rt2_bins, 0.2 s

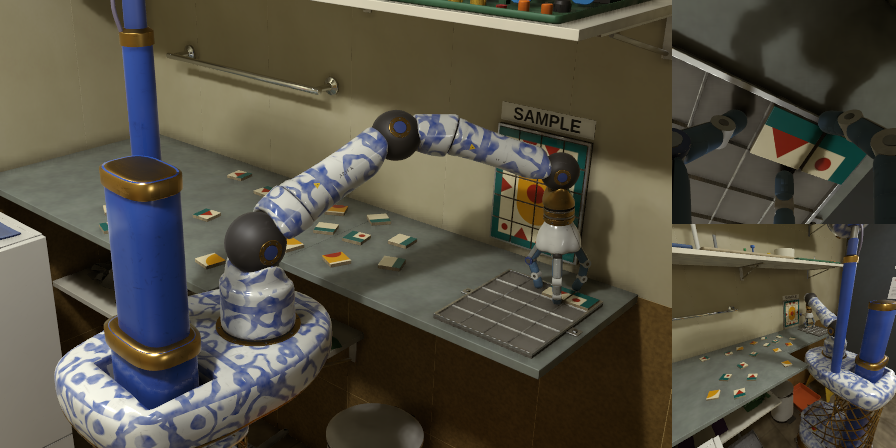R 597 -299 24, 6 -6 -100, 4 -100 6, 67, tips 0 -43 147, 35 20 147, -35 21 147. Base. Camera -816 -1154 838, 63 67 -39, 73 -68 1

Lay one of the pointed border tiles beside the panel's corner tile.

0 126 131 136 127 129 131 130 128 128 128 128 128 128 128 128 128 128 128 128
